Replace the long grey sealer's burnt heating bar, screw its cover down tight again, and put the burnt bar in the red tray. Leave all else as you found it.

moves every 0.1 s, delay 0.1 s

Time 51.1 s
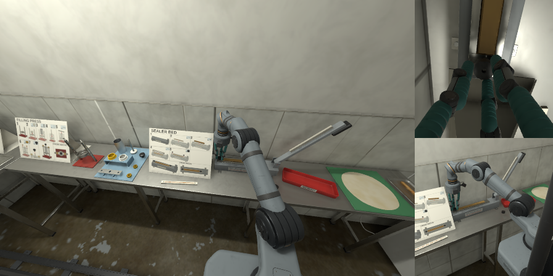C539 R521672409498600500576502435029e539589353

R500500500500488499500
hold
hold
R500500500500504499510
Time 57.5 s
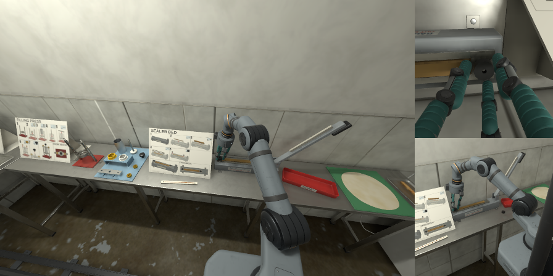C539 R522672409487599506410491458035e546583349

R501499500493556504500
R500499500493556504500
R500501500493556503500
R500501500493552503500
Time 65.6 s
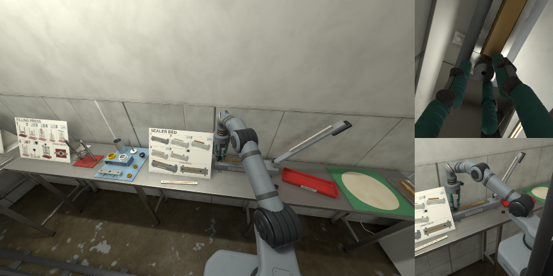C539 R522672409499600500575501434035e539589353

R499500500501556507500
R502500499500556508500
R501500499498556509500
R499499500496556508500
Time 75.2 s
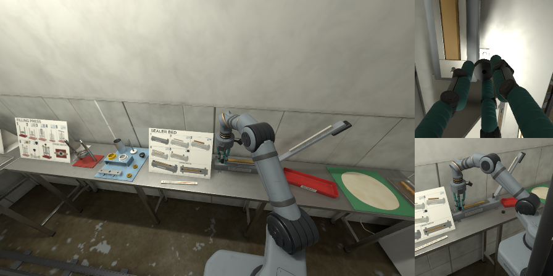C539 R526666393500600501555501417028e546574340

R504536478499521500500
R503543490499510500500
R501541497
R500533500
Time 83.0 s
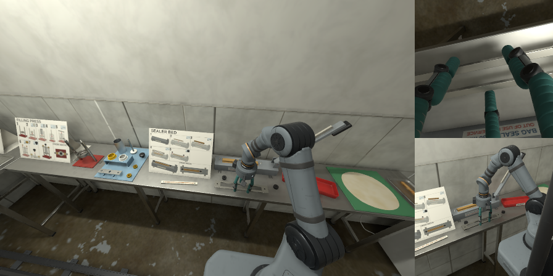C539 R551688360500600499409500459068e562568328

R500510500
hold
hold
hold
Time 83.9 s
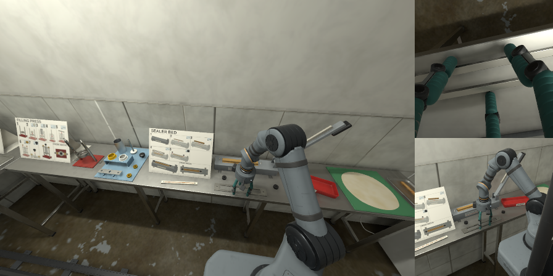C539 R551692360500600500409500460079e561569329

hold
R500494500
R500483500
R500468503
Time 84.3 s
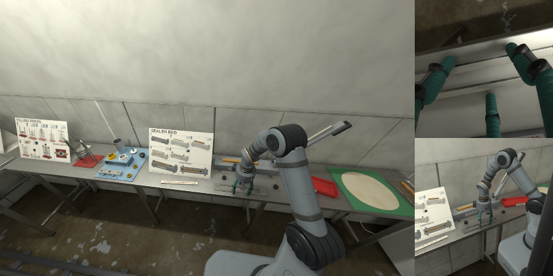C539 R551689360500600500409500460079e562567327

R501454508
R502449519
R503453532
R504465545
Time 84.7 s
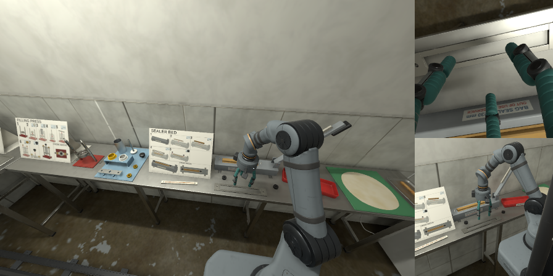C539 R551669368500600500409500459079e564560322

R505480556
R506493559
R506500558
R506503550
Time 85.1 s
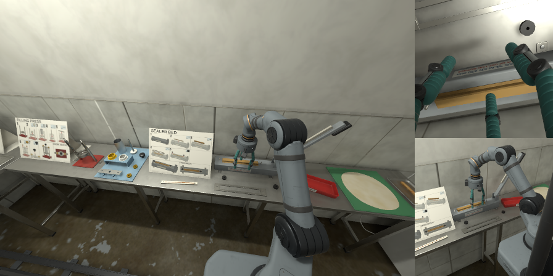C539 R553663388500600499409499459079e562566333

R505504540
R503505527
R501507514
R500507505
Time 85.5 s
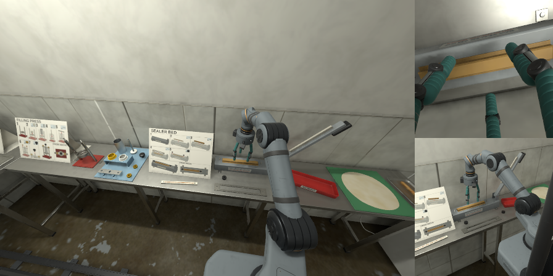C539 R554665403500600499409500459079e560579347

hold
hold
hold
R501507501501500500471
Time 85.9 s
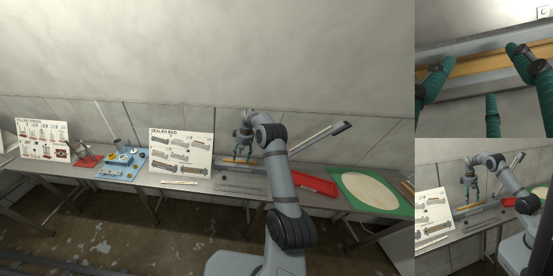C539 R554666404500600500409500459079e560579347

R501515501
R501520501500501500500
R500519500e503511503
R500515500
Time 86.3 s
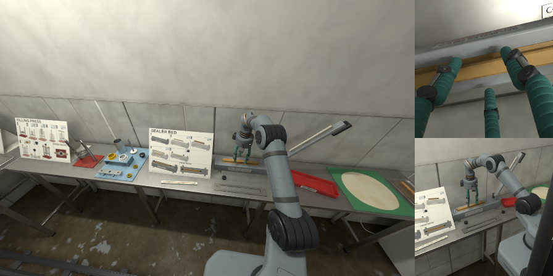C539 R555673404500600500408500460058e560581348

R500509500
hold
R499501500
hold
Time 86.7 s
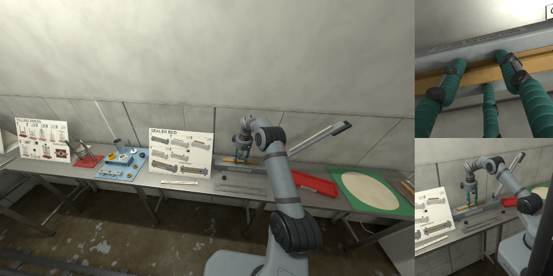C539 R554676404500600500408500460050e561584349

hold
R500500500500500500481
R500500500
hold
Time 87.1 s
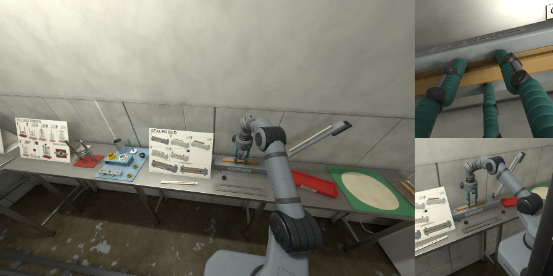C539 R554676404500600500408500460045e561584349

hold
hold
hold
R500500500500500500494
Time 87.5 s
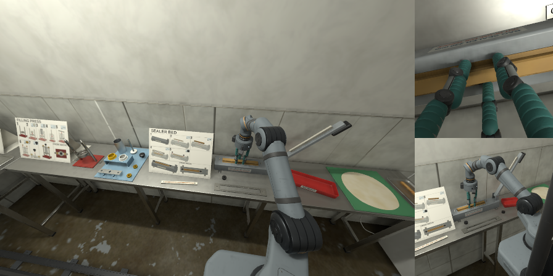C539 R554676404500600500408500460036e561584349

hold
R500495500
R500487500
R503483493
R507484481
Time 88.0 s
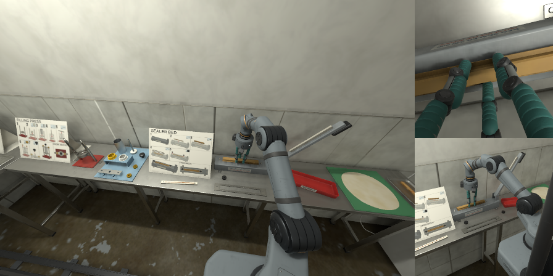C539 R555672403500600500408500460036e561581347

R513488467
R518494455
R520502451499499501500
R518511454
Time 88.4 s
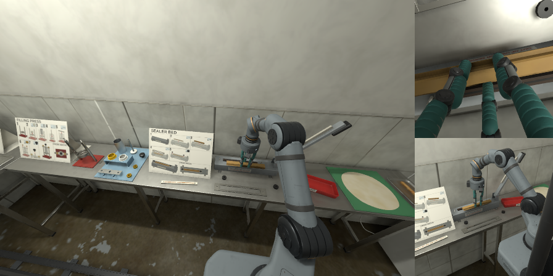C539 R562669387500600501409501460036e568569333

R513523465
R507534480
R503538491
R501535497
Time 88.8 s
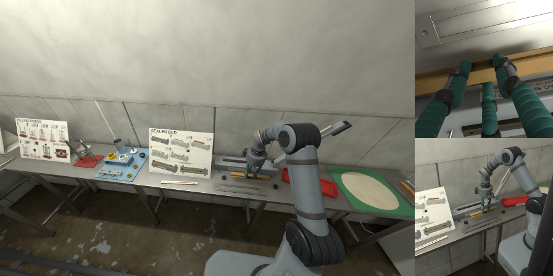C539 R566682376500600500409500459036e572570332

R500527499
R500518500
R500509500
R500503500
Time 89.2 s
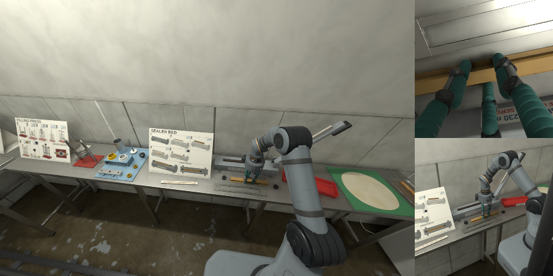C539 R566691376500600500409500459036e571575335

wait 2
R500501500
R500502500
R500500500
hold
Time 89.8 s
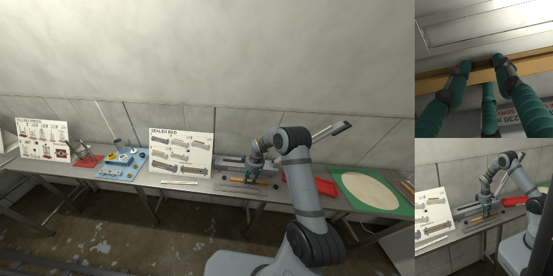C539 R566691376500600500409500459036e571575336

hold
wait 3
R500500500500500500511
hold
hold
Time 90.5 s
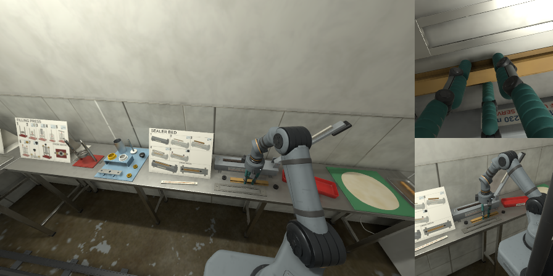C539 R566691376500600500409500459038e571575336

hold
hold
R500493500
R500481500
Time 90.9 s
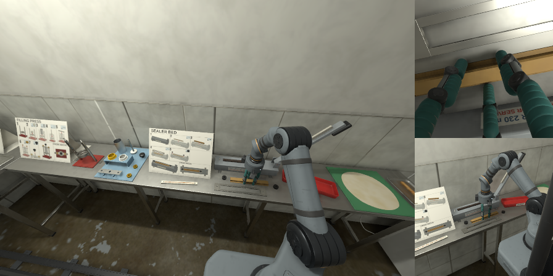C539 R566690376500600500409500459047e571574335

R499465503
R497451508
R493450518
R490458529
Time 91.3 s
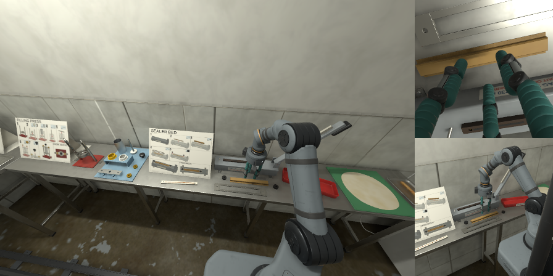C539 R565672380500600501409500459047e570566330

R486473540
R483488548
R484499546
R487504537
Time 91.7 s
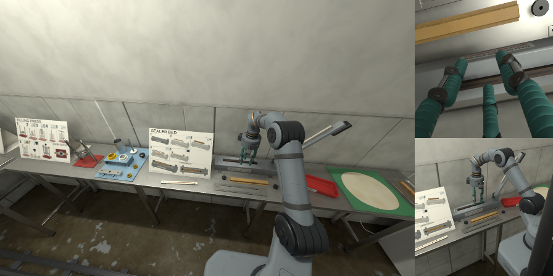C539 R558664397500600499409499459047e564574341

R492506524
R496508513
R499507505
hold
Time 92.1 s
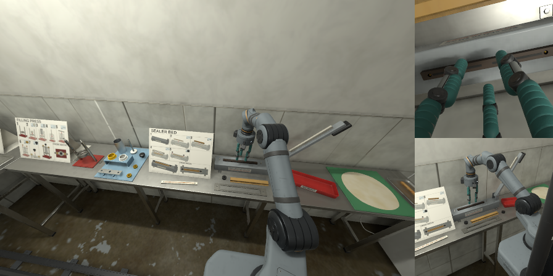C539 R555667404500600499409500459047e561580347

hold
hold
R500502500500500500490
R500512501500501500500
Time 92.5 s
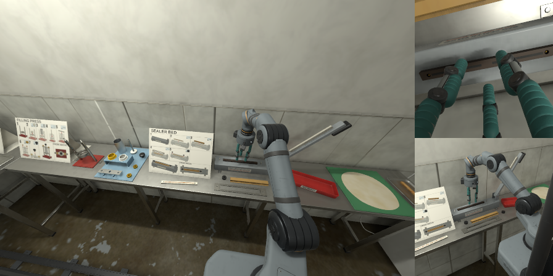C539 R556668404500600500409500459047e561580347

R499522501
R499523501
R500517501
R501509500
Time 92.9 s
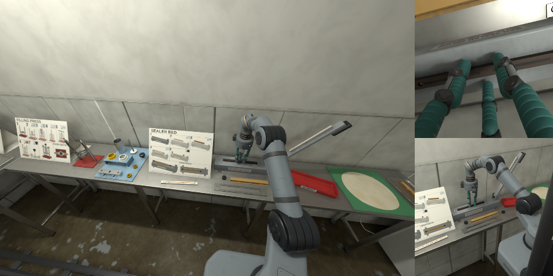C539 R555676404500600500408500460037e561584349

hold
hold
hold
R500500500500500500483
hold
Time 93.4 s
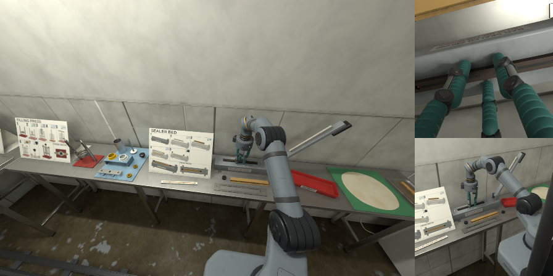C539 R555677404500600500408500460037e561584349

hold
hold
hold
hold
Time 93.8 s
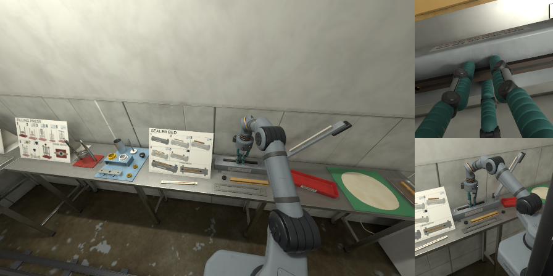C539 R555677404500600500408500460026e561584349

R500500500500500500493
hold
R500494500
R501485500
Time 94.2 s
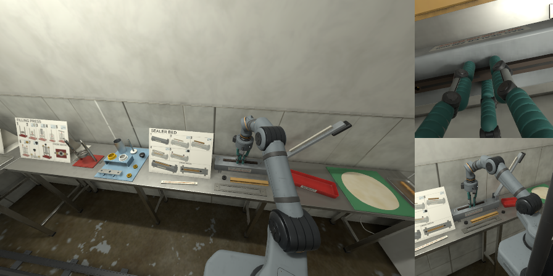C539 R555677404500600500408500460025e561584349

R507479494501501500500
R516479485501502500500
R528484475500503500500
R538491466500504500500
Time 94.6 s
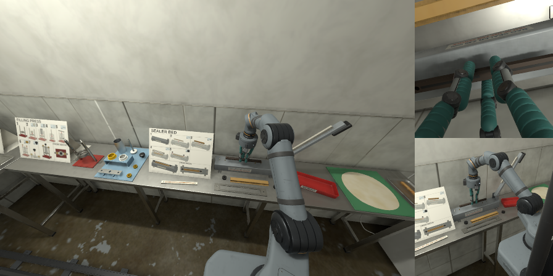C539 R562668399500600501407501462025e566575342

R545497463500505500500
R549499464500505500500
R551499468499505500500e533490475
R552500472499505500500
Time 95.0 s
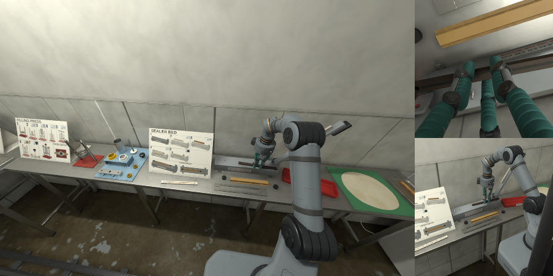C539 R583667384501600502405501469025e580567330

R554500475500504500500
R555500477500504500500
R556500478500505500500
R557500480500505499500
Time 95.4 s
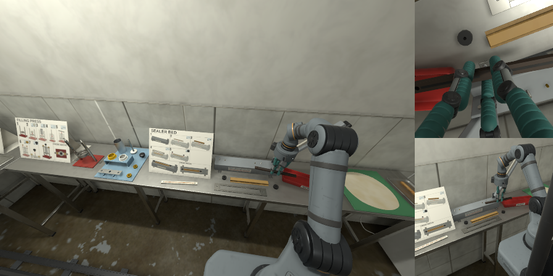C539 R607667375500600503403501476025e594566322

R558500483500505499500
R558500485500505499500
R559500488501505499500
R559500492501505499500
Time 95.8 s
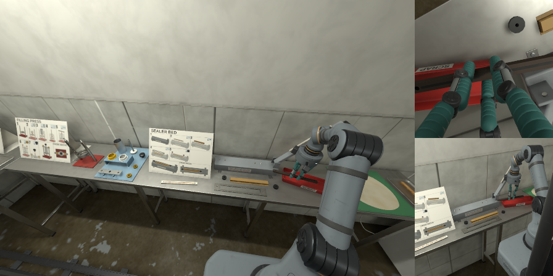C539 R632667369501600503402502483025e607569319

R558502497500504500500
R555505503500504500500
R545511505501504499500
R531517505
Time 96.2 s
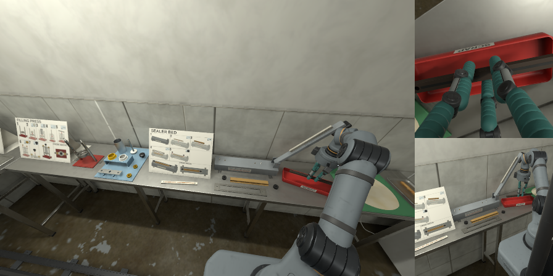C539 R655670369500600503401500489025e620581321

R518518503501501498500
R507515502
R501509502
hold
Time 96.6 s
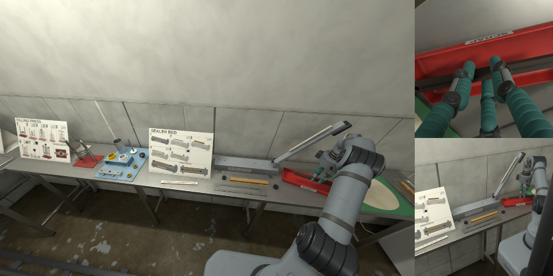C539 R660676370502600504401502490025e623586323

hold
hold
hold
R501510504501500499500
R502521508503499499500
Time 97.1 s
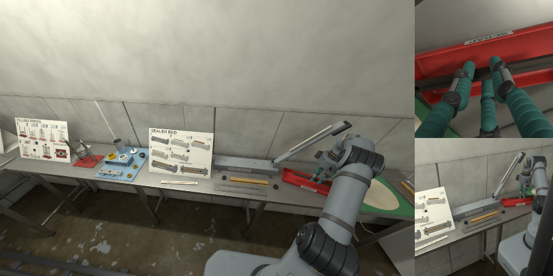C539 R660676370502600504401502490025e623587323

R502529507
R502530503
R501523501
R500514501501500499500
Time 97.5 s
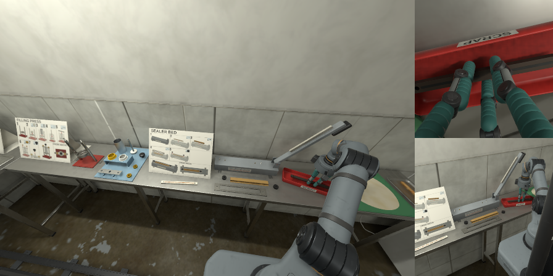C539 R660689372502600506401503489025e625593325

R500506500
hold
hold
hold
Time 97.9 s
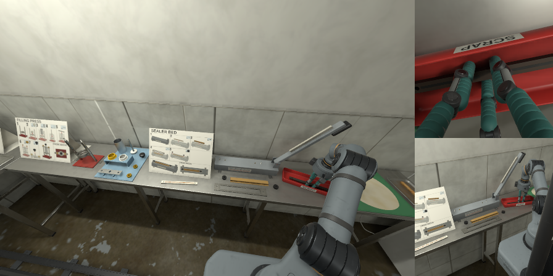C539 R660691372503600507401504489025e625593325

R500501500500500500512
hold
hold
hold
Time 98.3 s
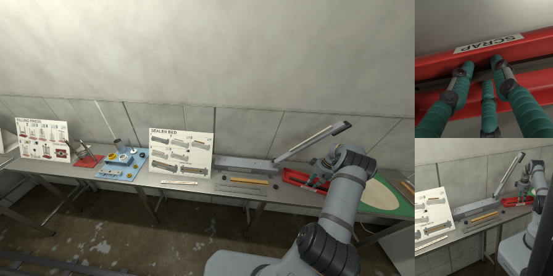C539 R660691372503600507401504489036e625593325

hold
hold
R500495500
R499484500
R494470501501500500500
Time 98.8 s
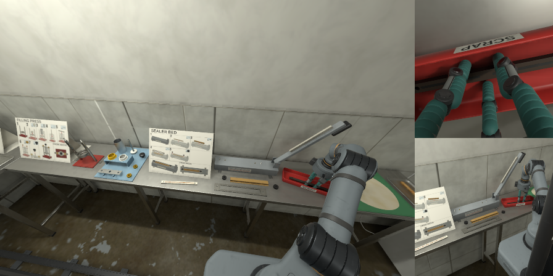C539 R660689372503600507401504489037e624591325

R485458501504499501500e491470484
R472456502509498503500e486458474
R458463502516497505500e482452464
R446473504520497507500e481457458
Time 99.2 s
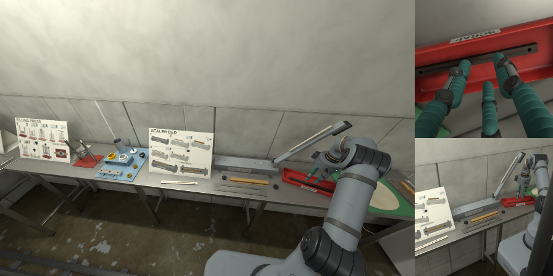C539 R654675373501599514401503488037e621580318

R439482503521496510500
R438489502519496513500
R439495502516495514500
R437498502511494514500
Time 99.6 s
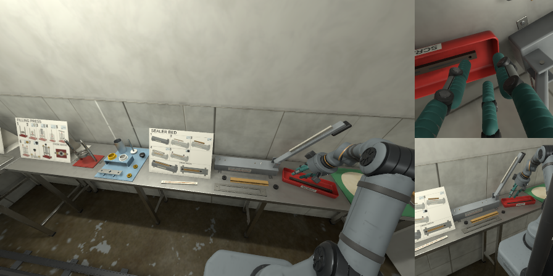C539 R626666374485589543402493482037e612565300

R436499501505494512500
R436500502500494510500
R436501502497494508500
R436500501495494507500
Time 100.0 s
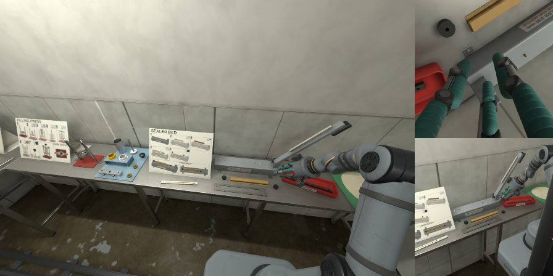C539 R599666374469583546406479473037e605564300

R437500500494494506500
R437500499494494505500
R438500500494494505500
R438500500494494505500
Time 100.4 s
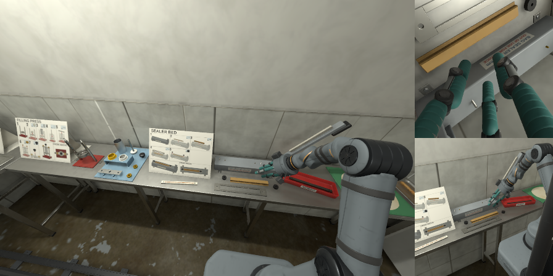C539 R575666373460584537410471468037e597562305

R438500500495495504500
R438500500495495503500
R438500500495495503500
R438500501495495504500
